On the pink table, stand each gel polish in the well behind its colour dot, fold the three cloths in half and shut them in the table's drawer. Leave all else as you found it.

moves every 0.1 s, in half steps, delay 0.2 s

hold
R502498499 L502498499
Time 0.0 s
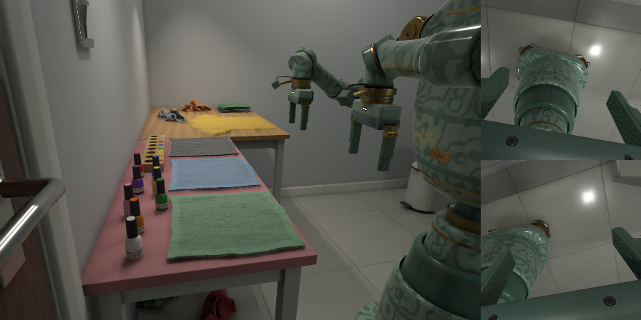C519 R552552504500600500485500599110e610526534 L573548404500600500485500599110e579493332

hold
R500500500e499504503 L500500500e498502501
Re499504503
R500500500
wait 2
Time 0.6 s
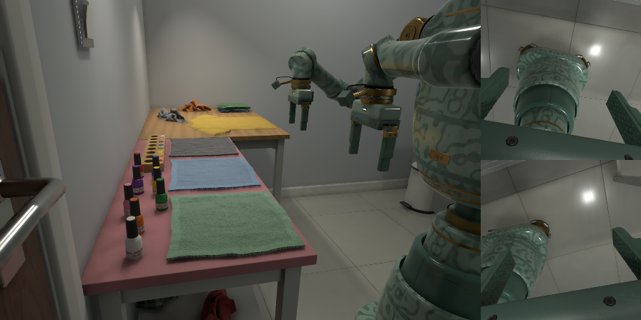C519 R551552504500600500485500599110e610527535 L572548404500600500485500599110e579493332

hold
hold
R500500500501498502500
R497502503503496503500
R495504509506494504500
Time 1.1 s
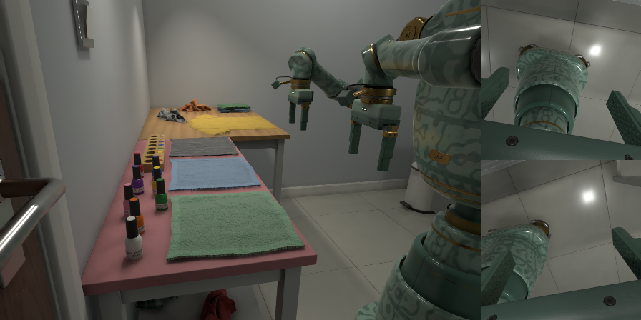C519 R551552504499600500484500599110e610527535 L573548404500600500485500599110e579493332

R492508512509492507500
R487510516513486510500
R483510517516482513500
R480508519519480516500e511506500
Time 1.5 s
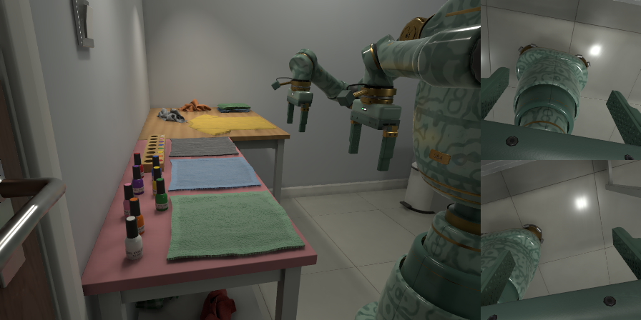C519 R549554507494600507477492597110e611528534 L573548404500600500485500599110e579493332

R476508520522478517500e513504501
R472506522523474519500e514508499
R468502521526470522500e517512495
R464500518529466523500e519514494
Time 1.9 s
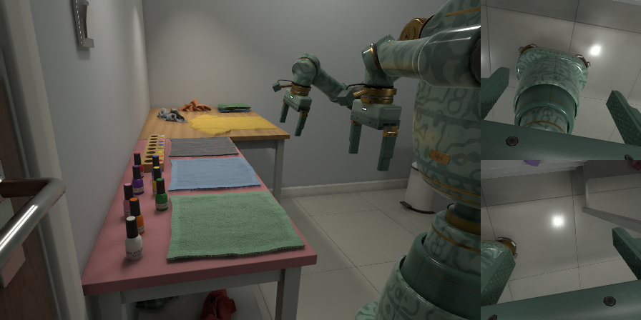C519 R544555511480596520463474589110e614530534 L573548404500600500485500599110e579493332

R460494514532464526500e521514494
R458486508534462527500e523514493
R458480502537458528500e527514492
R458472491540454529500e529514493
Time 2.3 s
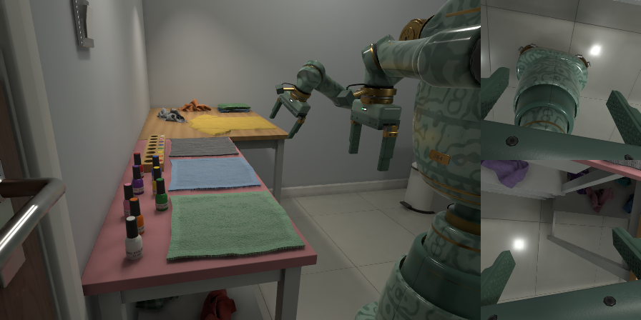C519 R535554515456584532449447568110e618532532 L573548404500600500485500599110e579493332

R458464482541452533500
R458456471547448533500
R461448462557442531500e525502503
R460442453571434528500e518492512
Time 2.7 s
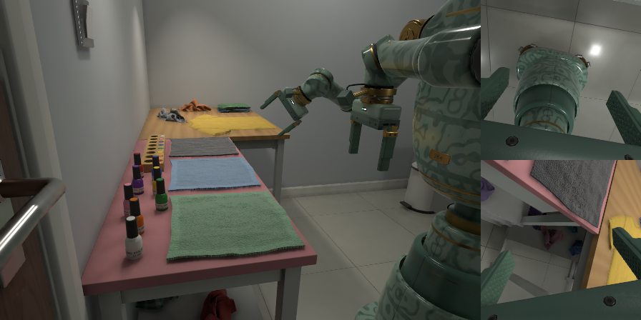C519 R526547511427559534447420527110e624535531 L573548404500600500485500599110e579493332

R460442443591426524500e510476524
R465446428610420521500e499460535
R474452413621418523500e490450540
R484458401621418529500e484448541
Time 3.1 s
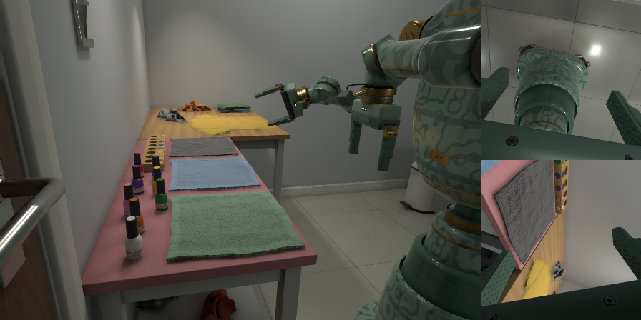C519 R518535499405527516469421447110e625530536 L573548404500600500485500599110e579493332

R495458390610420538500e477450533
R508450380591424546500
R521446375571426549500
R537450378562426548500
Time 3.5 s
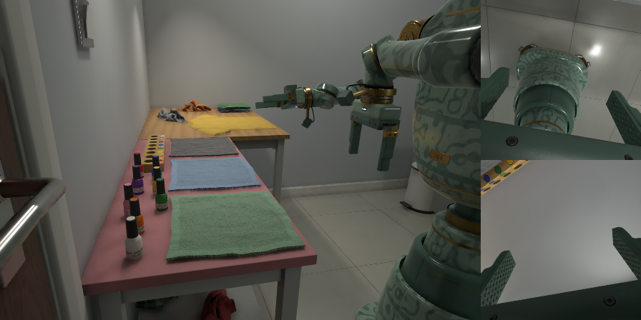C519 R516526476404504471528487405110e621520543 L573548404500600500485500599110e579493332

R550464388560428547500
R562486402559430545500
R570510421560430543500
R574528443563434540500
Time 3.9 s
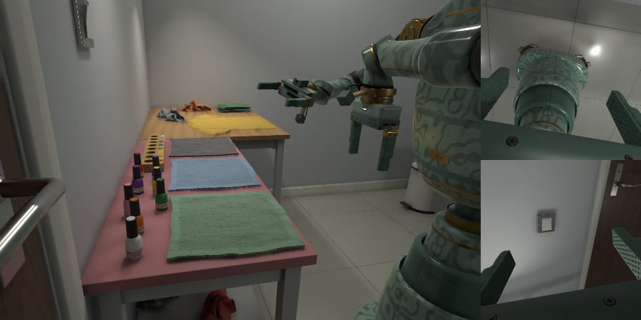C519 R526519451432499427566542438110e614514544 L573548404500600500485500599110e579493332

R571546467564438537500
R565560489565440532500
R558566511565444528500
R547566533563450524500
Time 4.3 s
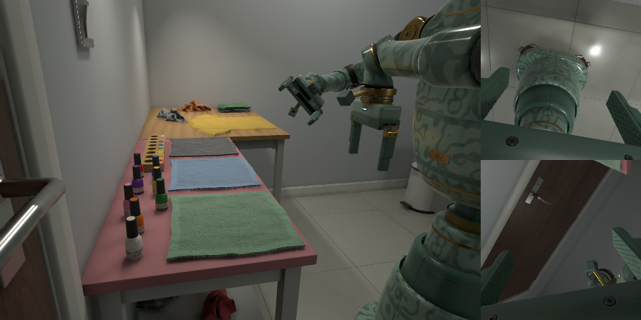C519 R542528443469526408565576500110e609508546 L573548404500600500485500599110e579493332

R534560547562456521500e484478502
R519552559560462517500e482484498
R505542567558468516500
R495532573555474515500
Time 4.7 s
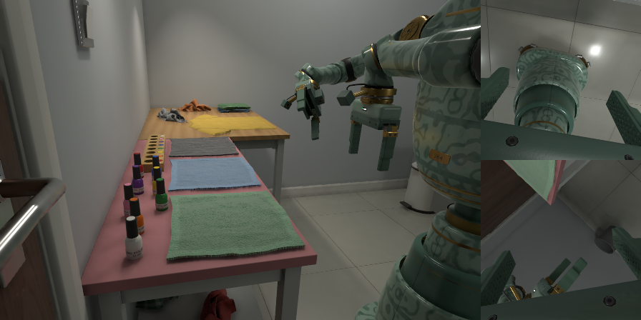C519 R549540450490558419546575548110e606503547 L573548404500600500485500599110e579493332

R487524576555482513500
R480514579552488512500
R473506579550490512500
R473498578546492512500
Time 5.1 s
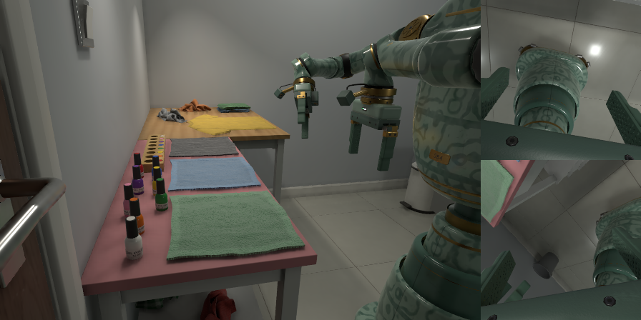C519 R548547468494587452526548584110e602499546 L573548404500600500485500599110e579493332

R472492576541496512500
R472486569539498510500
R475484562534500510500
R478484552530500510500
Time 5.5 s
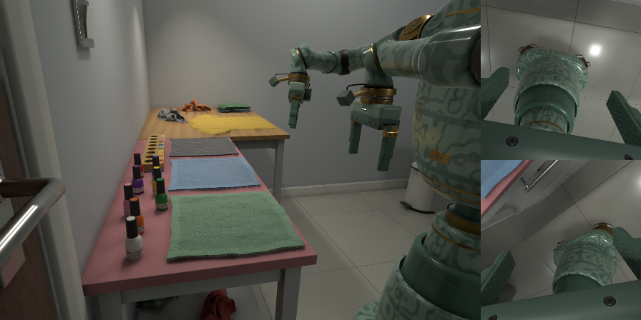C519 R542546484488597481519521596110e600496546 L573548404500600500485500599110e579493332

R481484544525500509500
R486484536520500507500
R490488528515500505500
R492490518510500503500
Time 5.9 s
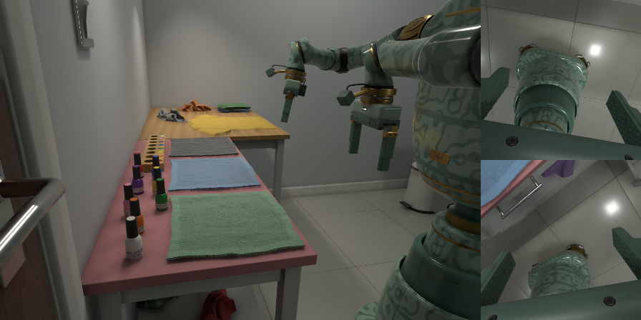C519 R538544493483598498518505598110e599494546 L573548404500600500485500599110e579493332

hold
R501498502
hold
hold
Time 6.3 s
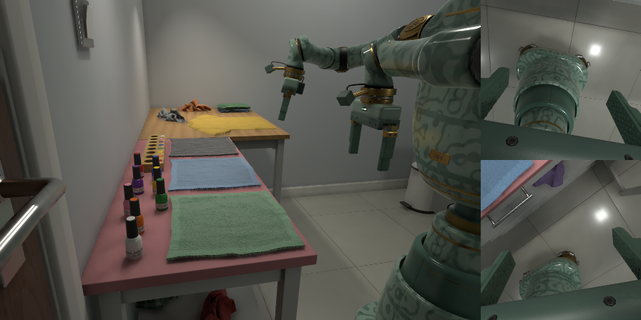C519 R537542497481598504518500598110e598494546 L573548404500600500485500599110e579493332

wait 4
R502498499
hold
hold
L503502480
L503504454
L504506429
L505508414
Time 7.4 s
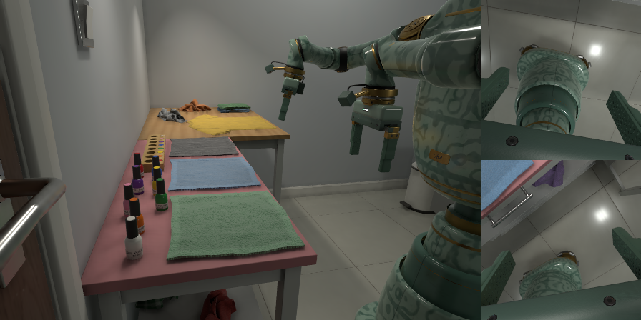C519 R537542497481598503518500598110e598494546 L573549399499600500485500599110e581493327

L504508408e553512421
L504508406
L504510408
L504510408
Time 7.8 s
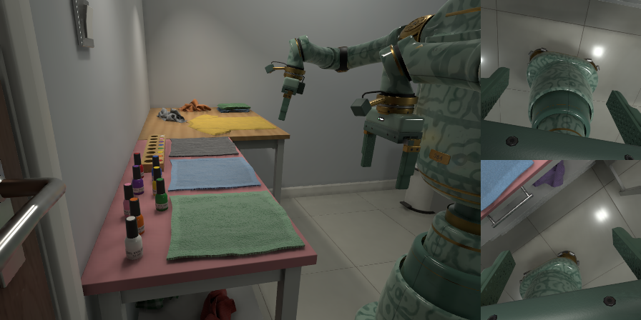C519 R537542497481598503518500598110e598494546 L573551380499600501485499599110e592495310

L504510406
L504508406
L504508408
L503508411
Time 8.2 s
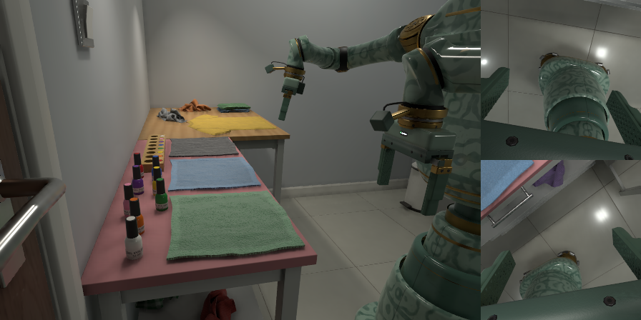C519 R537542496481598503518500598110e598494546 L574553360499600501485499599110e607495295

L504508429
L502506450
L501502476
hold
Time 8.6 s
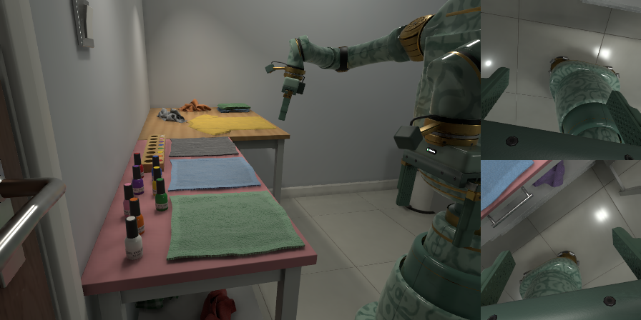C519 R537542496481598503518500598110e598494546 L574554345499600501485499599110e619493288

L500498500499500498500
hold
hold
hold
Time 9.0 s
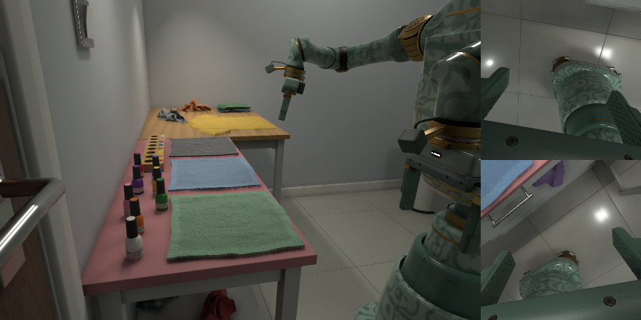C519 R537542497481598504518500598110e598494546 L574554344500600500485500599110e620493288

R500498500
R500498500501500502500e499506503 Le499510498
Re499510503 Le499514496
R502498499e497514503 L502498499e498514494
Re494516502 L500494500e496514495
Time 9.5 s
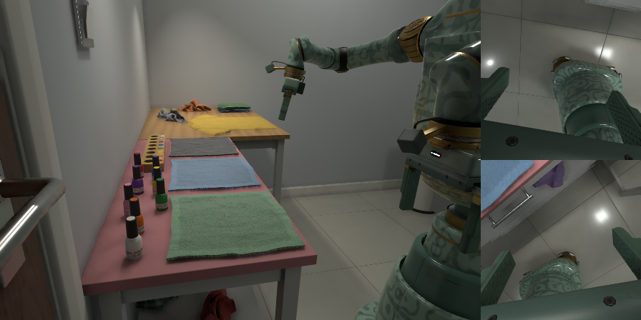C519 R537542497480598504518500598110e598494546 L574555344500600500485500599110e619494288

R503498501e493520503 Le493518494
Re493520503 Le491518493
R500498500e490524502 Le491520493
Re490526502 L500498500e491520493
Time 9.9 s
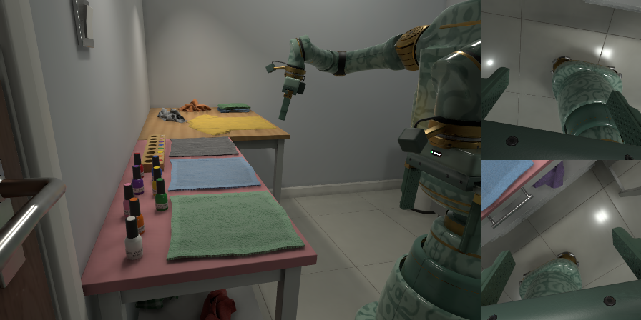C519 R537542497480598504518500598110e597498547 L574554344500600500485500599110e619497286

Re490526502 Le489520494
Re490526502 Le489522494
Re487528501 Le489522494
R502500499e487528501 Le489522494
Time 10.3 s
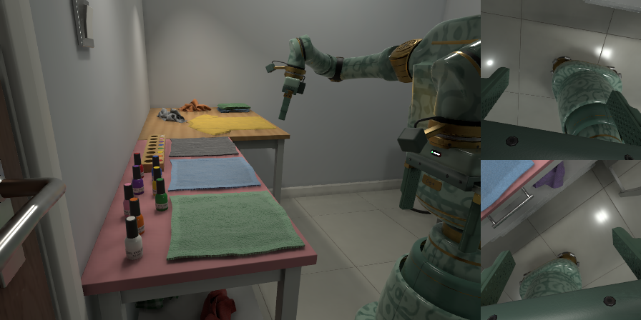C519 R537541497480598504518500598110e595504547 L574554344500600500485500599110e616503285

Re487526501 Le490520496
Re489524500 Le490518496
R501500502e489522500 L500500500e490514497
R500502500e491518499 Le493512498
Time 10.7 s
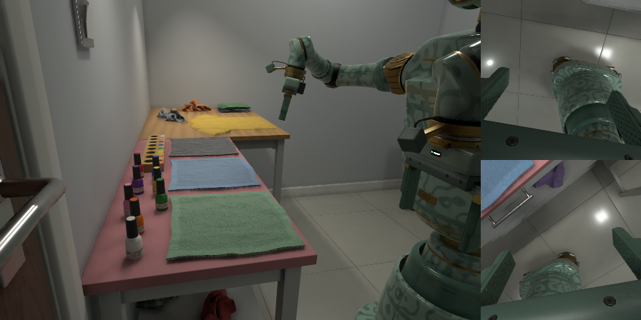C519 R537541496480598504518500598110e593509547 L574554344500600500485500599110e614506284

Re493512498 L500502500e493510498
R502502499 Le496506500
hold
hold
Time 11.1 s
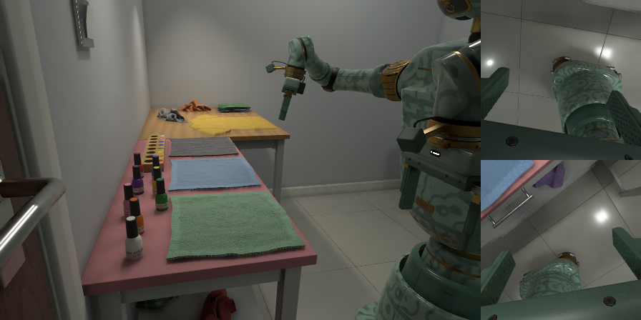C519 R537542497480598504518500598110e591513547 L574555344500600500485500599110e612509283

R502500499
hold
hold
hold
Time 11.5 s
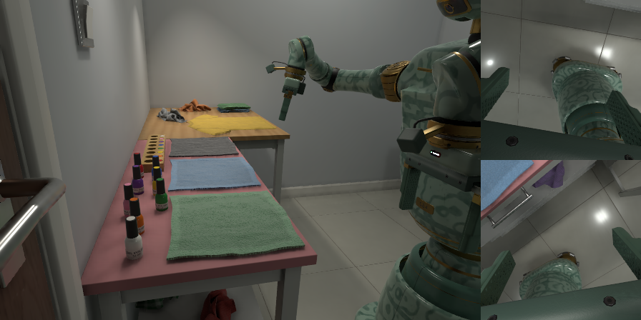C519 R537542496480598504518500598110e591513547 L574555344500600500485500599110e613509283

B502499502
B504496506
B508493510
B511490514
B515487518
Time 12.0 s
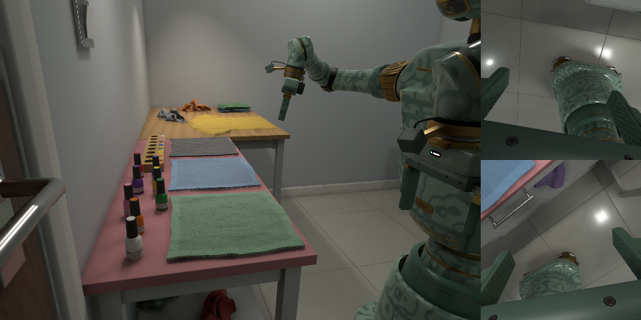C519 R534542496480598504517500599110e587513548 L574555343500600500484500599110e613509284

B517485522
B520483526
B522482528
B525480530
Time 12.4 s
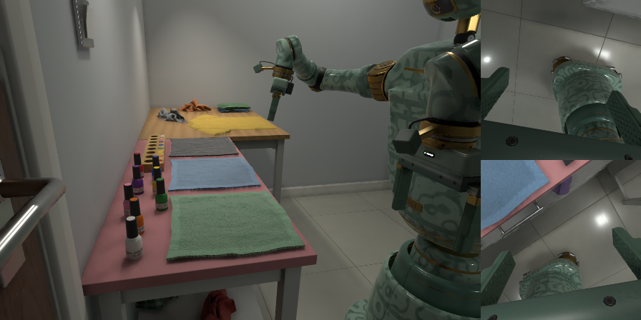C519 R523542493480598502511500599110e571513548 L571555343500600500478500598110e613509286

B526478532
B527477534
B527478534
B528477535
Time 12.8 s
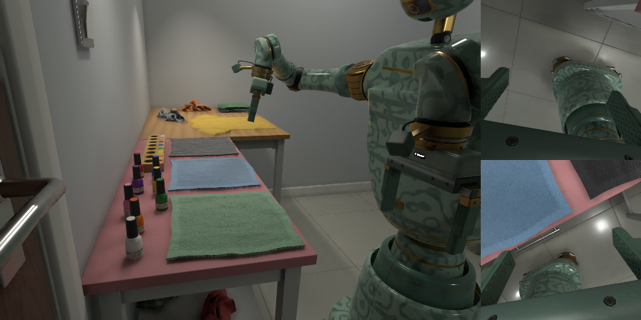C519 R504542487480598501502500600110e546513546 L566555343500600500469500595110e614509289

L500500500 B527477534
B526478533
B525480531
B524481530
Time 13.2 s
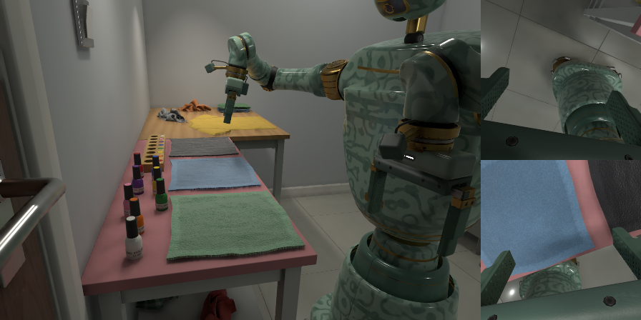C519 R485542479480598498492500600110e521513541 L561555341500600500460500592110e614509293

B521482527
B518484523
B516486520
B513489516
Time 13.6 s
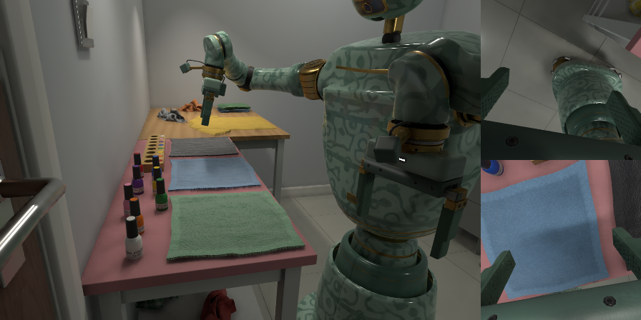C519 R469542470480598497483500599110e501513536 L558555339500600500452500588110e614509296

B510492512
B506495508
hold
hold
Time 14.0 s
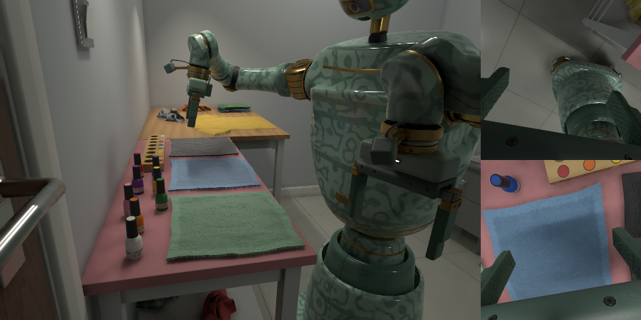C519 R462542465480598496479500598110e493513533 L555555339500600500448500586110e614509297

hold
hold
hold
R489508483499500503488
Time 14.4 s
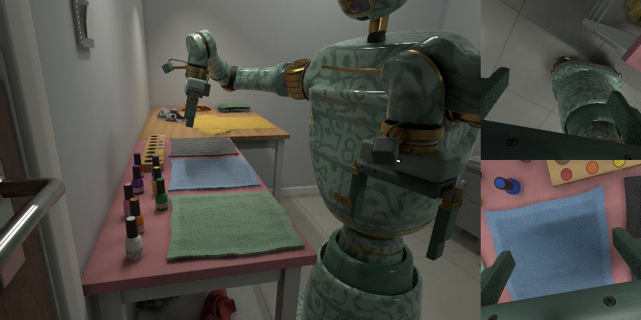C519 R461542464480598496478500598110e491513532 L556555338500600500448500585110e614509297

R475518465498500507467
R459530445497500510500
R448536435496500512479
R446540429496500512500
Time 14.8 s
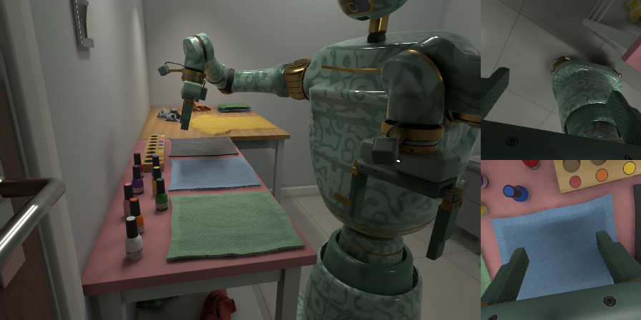C519 R457545459477597495478500598077e489515529 L556555338500600500448500585110e614509297

R449538430496500512491
R458530443498500512500
R472520462499500509500
R486510480
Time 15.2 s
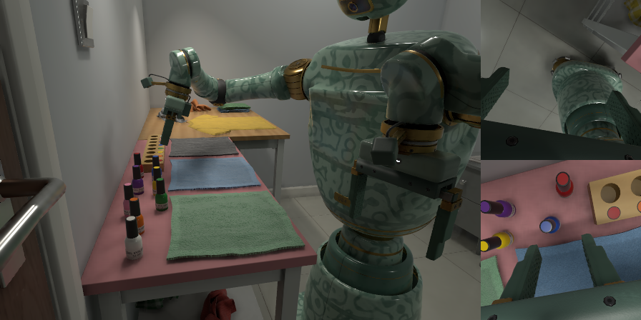C519 R446553444470595493478500598046e481524516 L556555338500600500448500585110e614509297

hold
hold
hold
R501498502498500501500
R500500500498500501497
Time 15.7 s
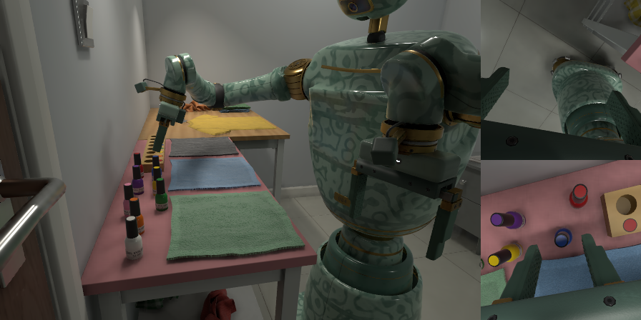C519 R443555441467594493478500598046e479528511 L556555338500600500448500585110e614509297

R498508501e503514497
R497518499
R496526500
R493532498
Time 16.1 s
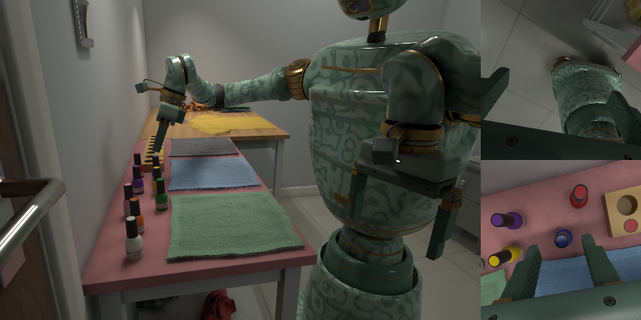C519 R443556441467594492478500598046e480529511 L556555338500600500448500585110e614509297

R493536498
R493536498500500500490
R495528498
R497520499
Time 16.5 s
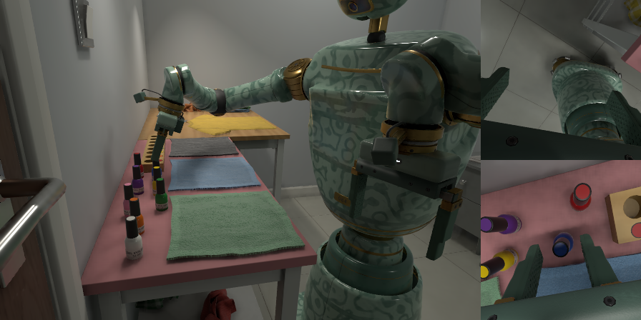C519 R442563440467594492478500598043e481533511 L556555338500600500448500585110e614509297

hold
hold
hold
R500500500501500502497
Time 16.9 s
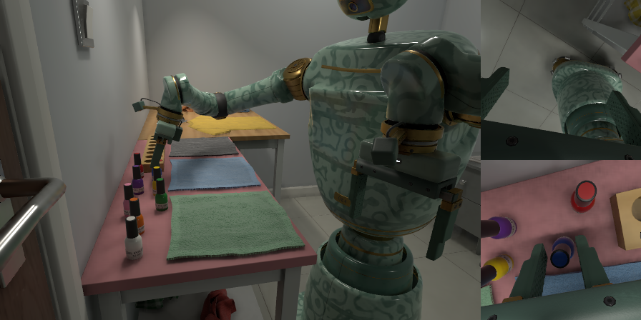C519 R441568440467594492478500598033e482535510 L556555338500600500448500585110e614509297

hold
R501498502500500500497
R501498502
R500498500500500500497
